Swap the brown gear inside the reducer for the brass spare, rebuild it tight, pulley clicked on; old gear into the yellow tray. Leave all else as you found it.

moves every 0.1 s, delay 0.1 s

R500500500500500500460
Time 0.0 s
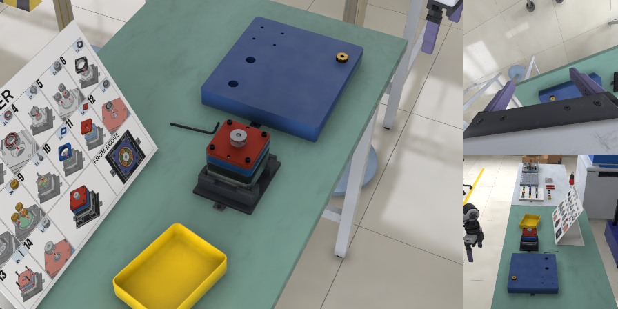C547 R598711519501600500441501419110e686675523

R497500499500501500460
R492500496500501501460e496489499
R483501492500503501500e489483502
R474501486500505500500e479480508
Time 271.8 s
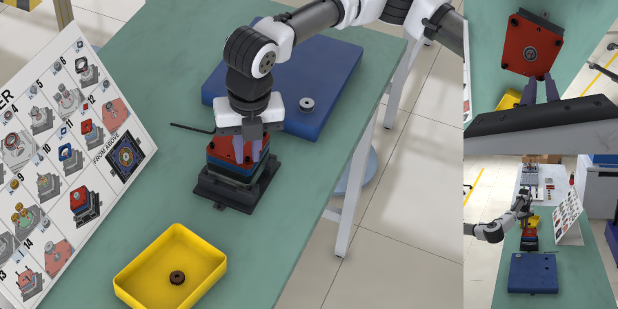C547 R506731458500600500597500525017e573686518

R500500500500442501500
R500500500500442501500e500502500
R500501500500443500500
R500500500501443500500
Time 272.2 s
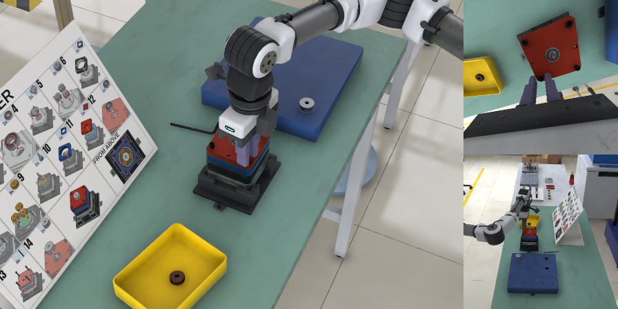C547 R506731458500600500547500588017e572688519

R500500500500443501500e498504499
R501500499500445501482
R500500500500458500500
R500501500500477500500
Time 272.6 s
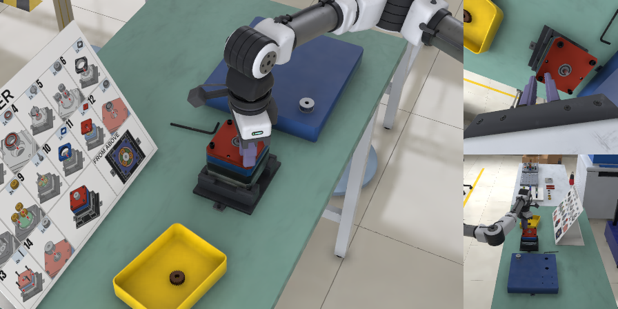C547 R507731457500600500461500592017e572691518

R500500500500510500500e500498500
R500500500500539500500e502493501
R500500500500554500500
R500500500500557499500
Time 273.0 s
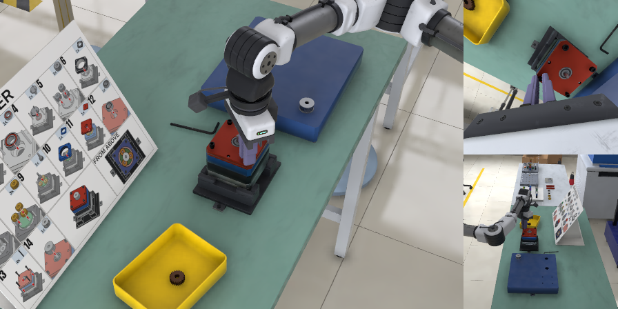C547 R506731457500600500484500599008e572689518

R500500500499557499500e502494501
R500500500500557500500
R500500500500557500500
R500500500500557500500e502494501
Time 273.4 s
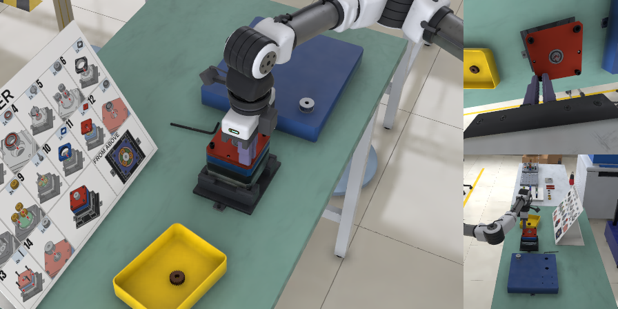C547 R506731458500600500553500585008e572688518

R500500500499557499500
R500500500500557500500
R500500500500557500500e501493500
R500500500500557500500
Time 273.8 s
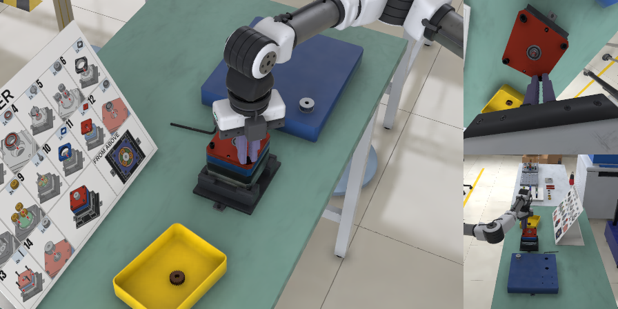C547 R507731458500600500598500520008e573686519

R500500500499557500500e501493500
R500500500499557499500
R500500500500557499500e501491499
R500500500500557499500
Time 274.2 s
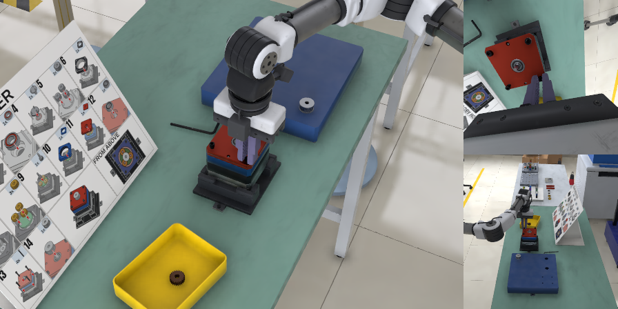C547 R507731458500600500575500434008e573682519

R500500500500558500500e501491499
R500500500500558500500e502489499
R500500500499557500500
R500500500499557500500e502490499
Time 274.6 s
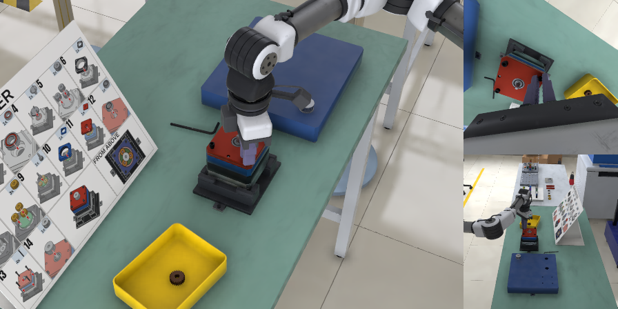C547 R507731458500600500503500400008e574678518

R500500500499557499500
R500500500499557499500e501489498
R499500500500557500500
R500500500500557500500e502489498
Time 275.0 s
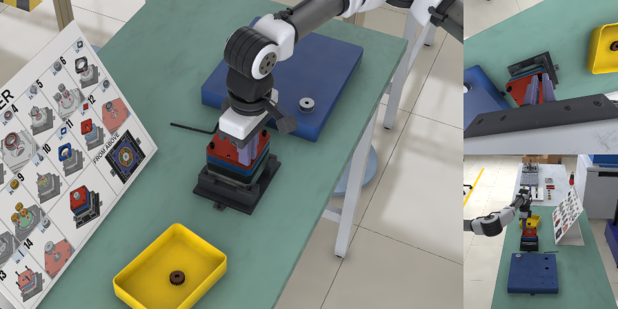C547 R507731458500600500429500429008e575674518

R500500500500557500500
R500499500500557500500e503486497
R500499500500557500500
R500499500500555500510e502486496
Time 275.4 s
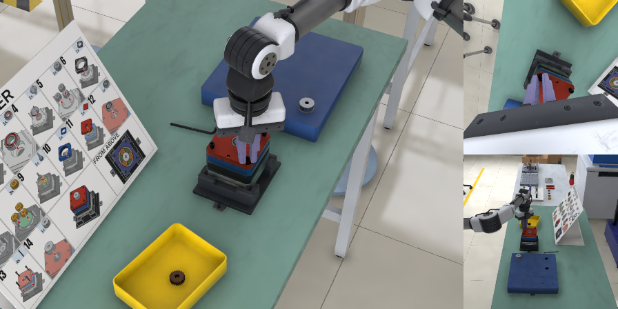C547 R507731458500600500400500493008e576671517

R500499500500542500509
R500499499500527500500
R500499499500513500500
hold
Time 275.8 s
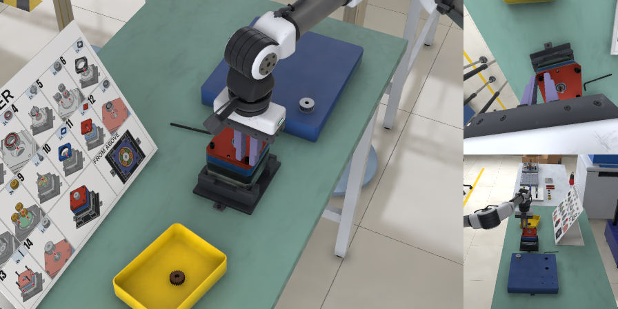C547 R507731457500600500414500552018e576666516

hold
hold
hold
R500500501500477500500e500503501
R500500501500455500500
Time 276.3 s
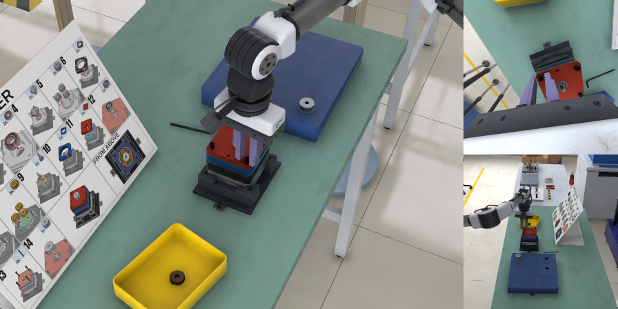C547 R507731457500600500411500546017e576667516

R500501500500444500500e498513504
R500500500500443500500
R500500500500442500500e498512503
R500500500500443500500
